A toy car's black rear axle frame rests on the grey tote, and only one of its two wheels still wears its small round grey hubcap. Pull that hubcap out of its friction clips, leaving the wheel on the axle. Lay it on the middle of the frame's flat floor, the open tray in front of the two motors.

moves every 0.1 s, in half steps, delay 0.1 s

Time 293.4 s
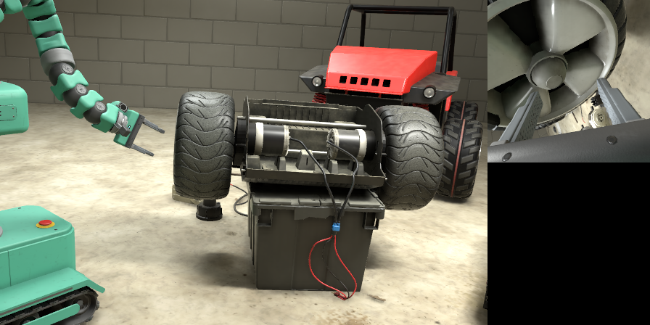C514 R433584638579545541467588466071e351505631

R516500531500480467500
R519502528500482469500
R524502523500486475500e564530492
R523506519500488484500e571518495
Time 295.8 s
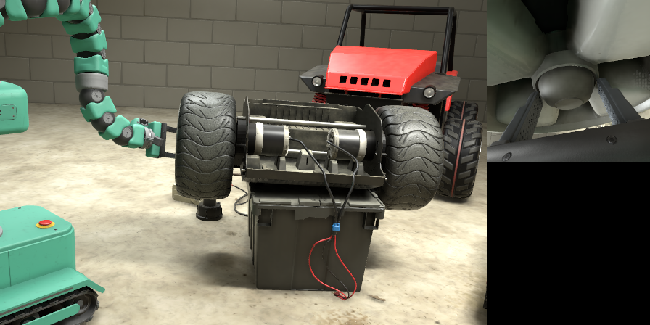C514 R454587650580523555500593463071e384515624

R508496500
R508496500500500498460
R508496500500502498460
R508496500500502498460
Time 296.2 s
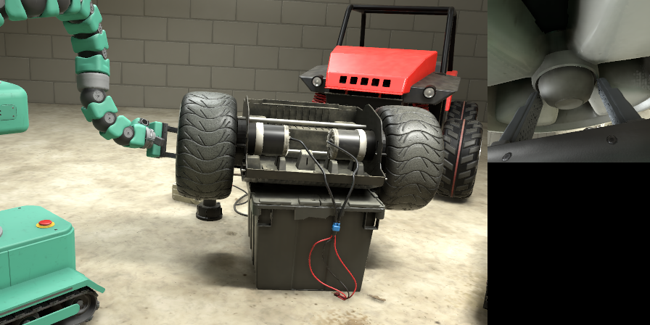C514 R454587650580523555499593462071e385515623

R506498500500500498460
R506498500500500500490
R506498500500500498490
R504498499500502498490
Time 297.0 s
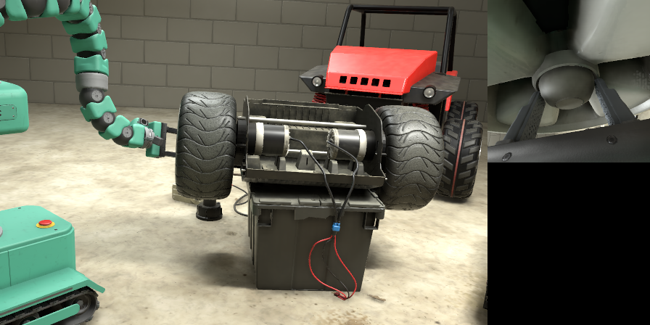C514 R453587650581522555500593462064e384515624

R489506497
R493508496
R493510496
R490512494
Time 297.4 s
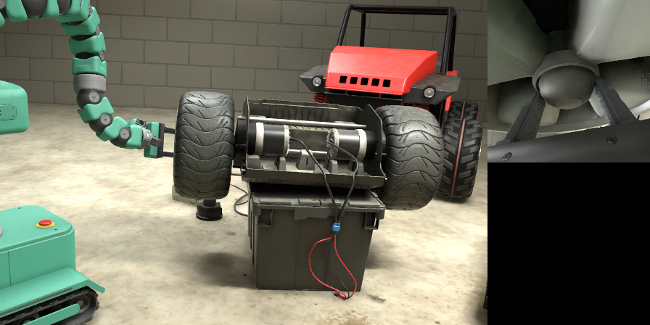C514 R452587650581521555501593464064e383516624

R488510495
R489508497
R491502498
R489498499
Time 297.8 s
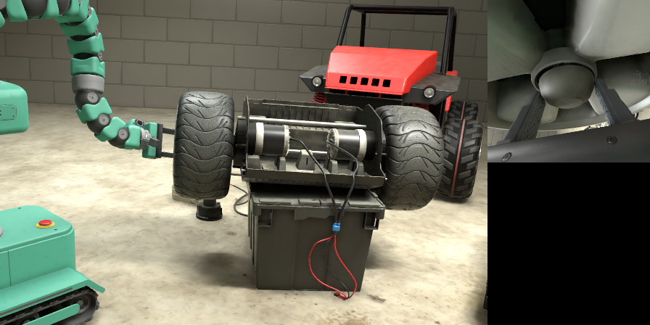C514 R450587650581521555501593463064e381517625

R490494500
R492494500
R496494499
hold
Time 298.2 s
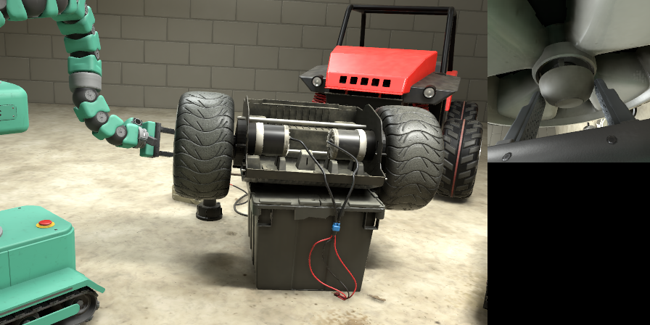C514 R449587650581522555500593463064e378516626

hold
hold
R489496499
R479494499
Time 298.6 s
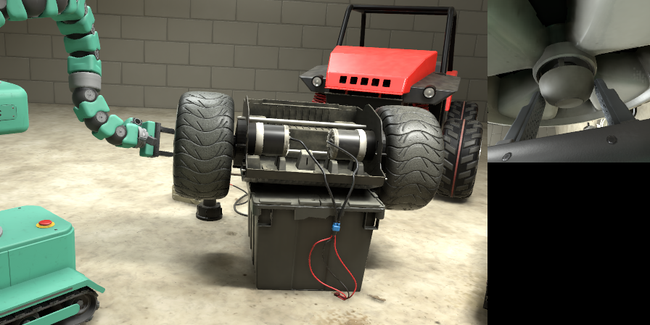C514 R448587650581522555500593463064e378516626

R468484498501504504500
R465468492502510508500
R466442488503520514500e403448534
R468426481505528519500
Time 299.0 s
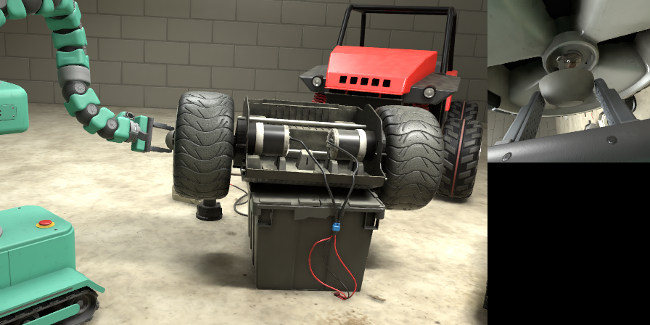C514 R442582649582526552494593464065e368513630

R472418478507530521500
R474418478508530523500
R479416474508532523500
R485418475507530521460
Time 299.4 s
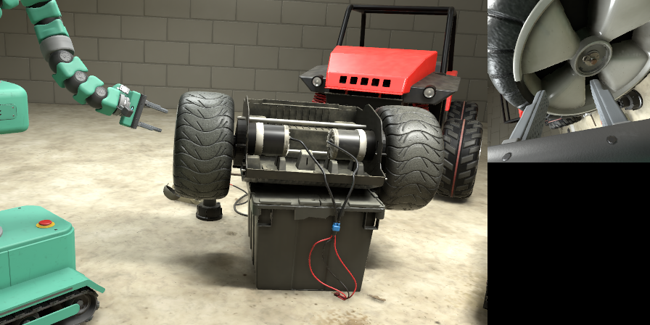C514 R436565644585537536472592472054e349494635

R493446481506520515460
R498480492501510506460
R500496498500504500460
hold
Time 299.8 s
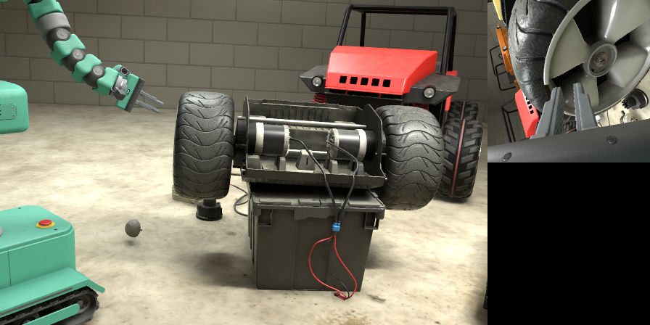C514 R434556641586543527461590480014e345478634

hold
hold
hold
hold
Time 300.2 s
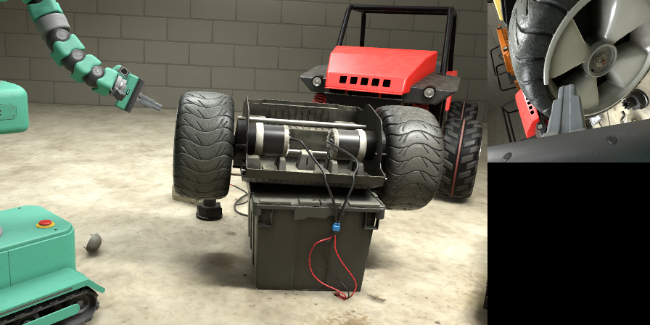C514 R434556641586543527461590480000e344478634

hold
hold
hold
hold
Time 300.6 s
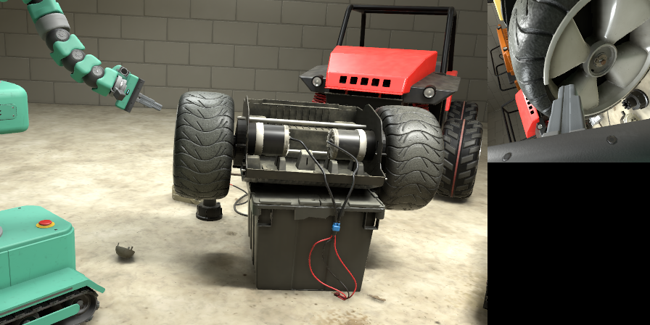C514 R434556641586543527461590480000e344478634

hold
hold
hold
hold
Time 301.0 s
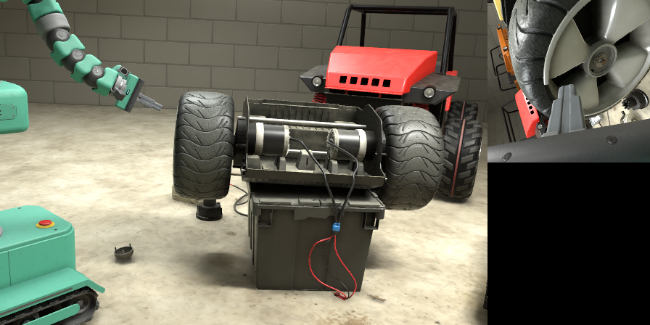C514 R434556641586543527461590480000e344478634

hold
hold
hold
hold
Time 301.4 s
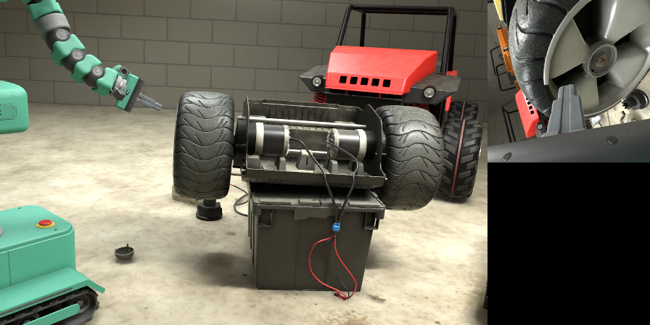C514 R434556641586543527461590480000e344478634

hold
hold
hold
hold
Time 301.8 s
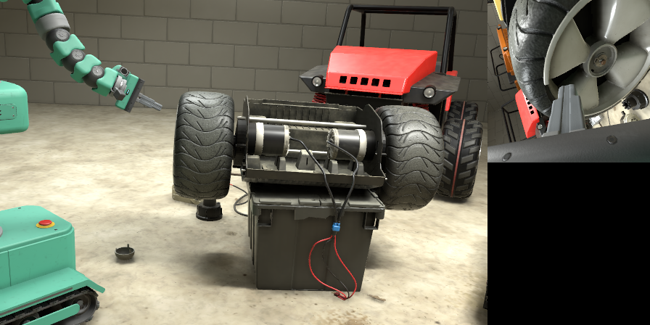C514 R434556641586543527461590480000e344478634

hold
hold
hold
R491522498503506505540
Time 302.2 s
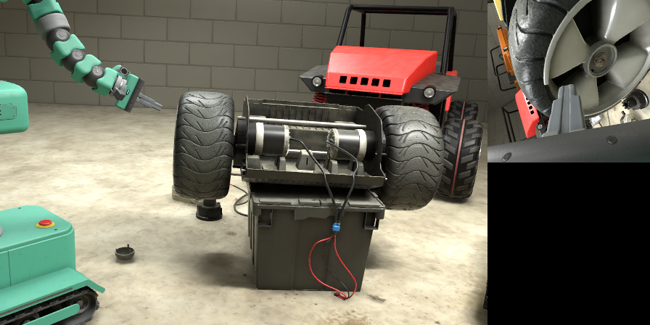C514 R434556641586543527461590480000e344478634

R482548494507512511540
R478568493510518516540
R478580493514522521538
R478586493514524523500
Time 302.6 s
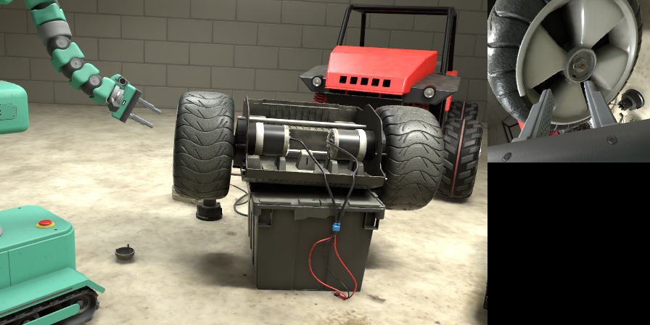C514 R430568640584549521452587490055e346482637

R480584493514526523500
R481584490515526525500
R480582493515526525500
R482578494516526525500
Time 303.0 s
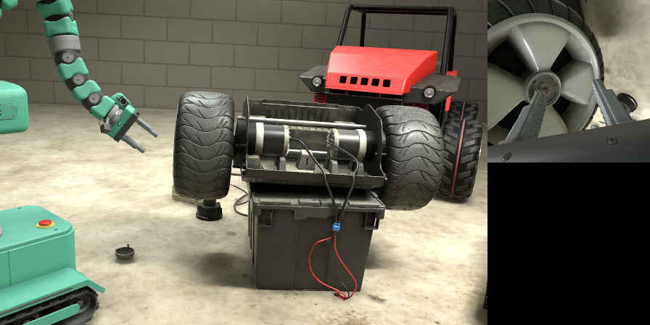C514 R426587638578562511437577510060e355489641

R482580492516524525500
R482580494515524525500
R480578495515526525500
R478574493514526523500
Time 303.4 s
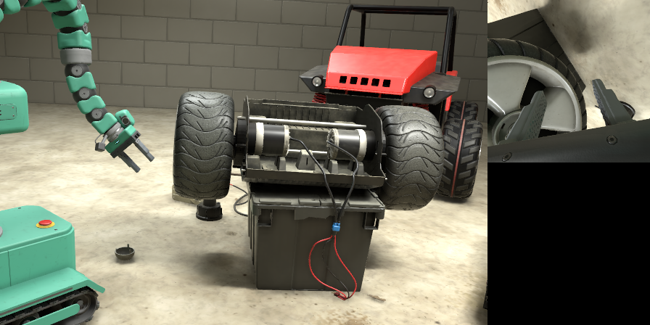C514 R423605637567574504429563532060e365497642

R475568492516524523500
R474558494516526523500
R471556491515526525500
R470556489515526525500
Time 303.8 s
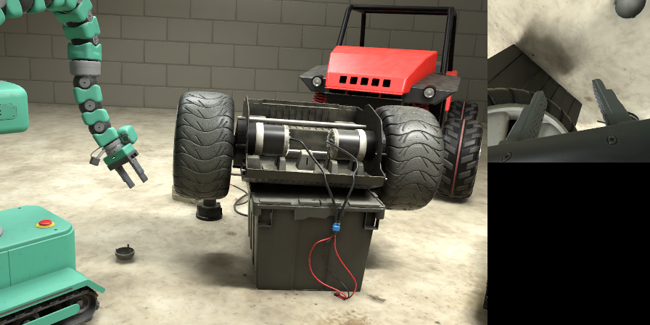C514 R417621635554584500428545553060e374505642

R471554491514526523500
R471554493514526523500
R472554495514526523500
R471554493514528523500
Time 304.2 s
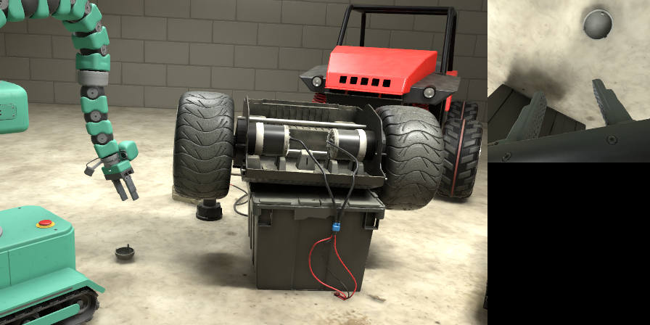C514 R411634633538592500435527571060e381512639

R468556489514528523500
R471558491516526523500
R472560495516526523500
R469566493514526523500
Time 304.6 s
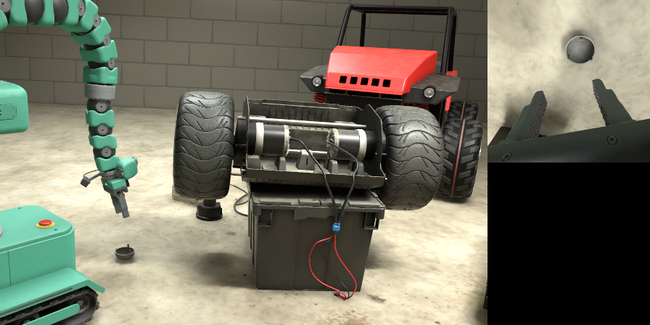C514 R405647632523597504448508585060e388521634

R467570494514524523500
R474562496513520517500
R485550498509512510500
R493526498505504505500
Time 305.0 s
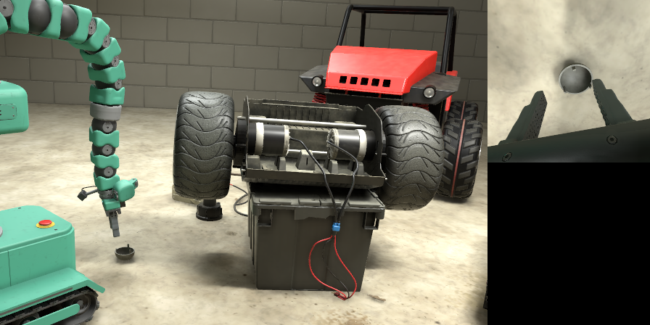C514 R399662630510599509464495593060e396535625

hold
hold
hold
hold
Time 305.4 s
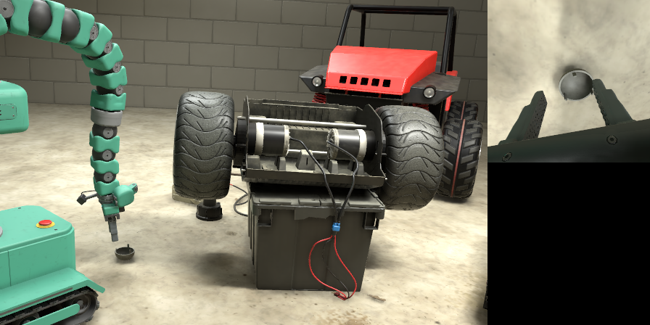C514 R398664630509599511464493593060e398539623

R500498500
R501504504501502498464
R503516512501502496500e494520500
R504526516502502493500
R502530516503504489500
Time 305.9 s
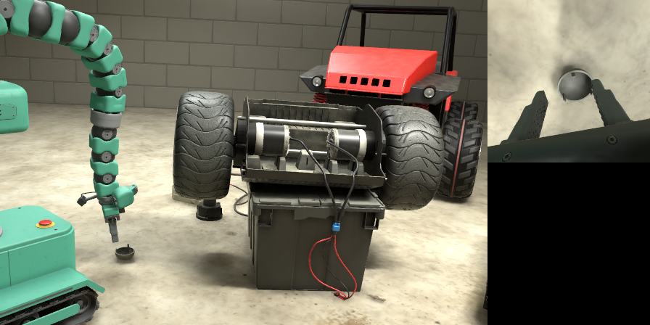C514 R399666631510599511465493593042e397541623

R499534511502504491500
R498536507501502496500
R499530504
R500524500500500498500
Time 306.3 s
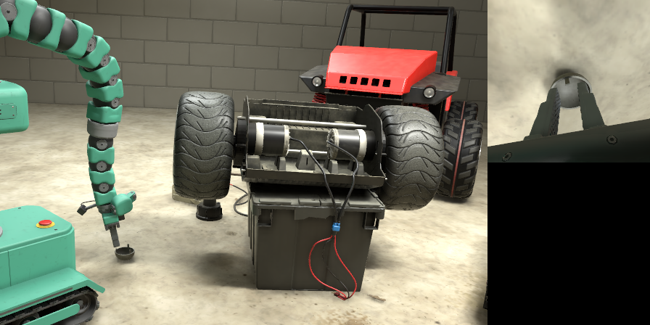C514 R399674634516598512467493594024e394549624

R498520499
R499516496e489520507
R500512498e482514517
R500506500e482508517
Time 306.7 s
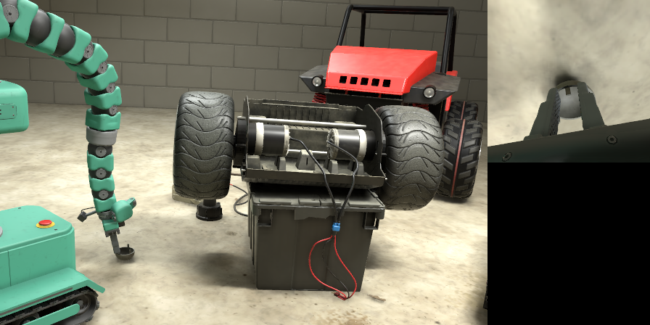C514 R399679634516598512467494594024e393555624

Re483504515
R500498500
hold
hold
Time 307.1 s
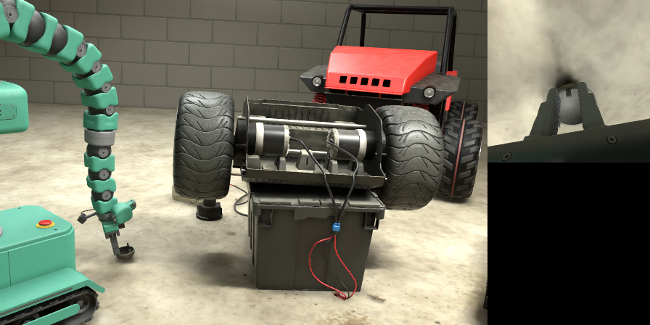C514 R399680634516598512467494594024e390556627

hold
hold
R500494500503500495500
R502490500504500491500
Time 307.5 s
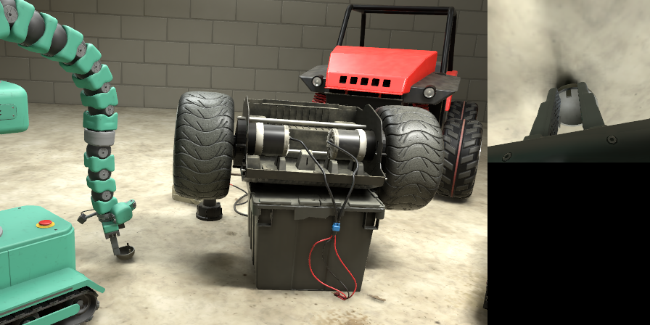C514 R399680634517598512467494594024e390556627

R500492498504500491500
R500494500504500493500
hold
hold
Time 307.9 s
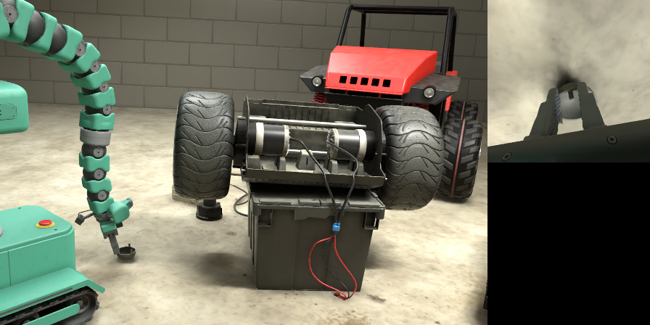C514 R399679634522596515466493594024e387556627

R502498501500500498496
hold
R500498500
R500498500500500500496
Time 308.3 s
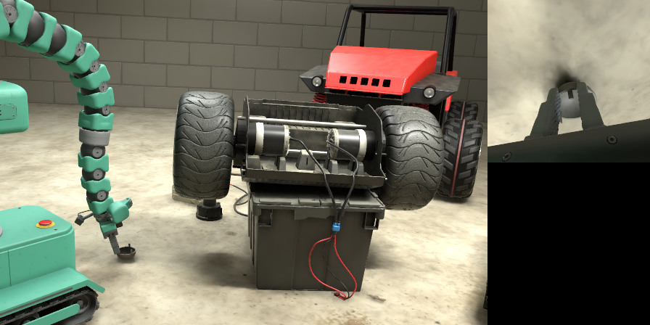C514 R399679634523596515466493594020e387556628

hold
R500496500500500500496
hold
R500498500500500500497
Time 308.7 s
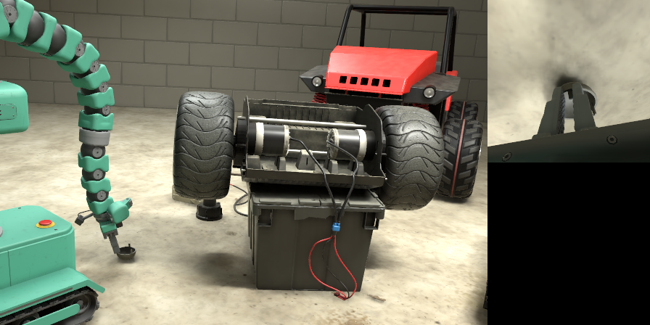C514 R399679634523596515466493594012e387556628

R500498500
R500498500500500500497
hold
hold
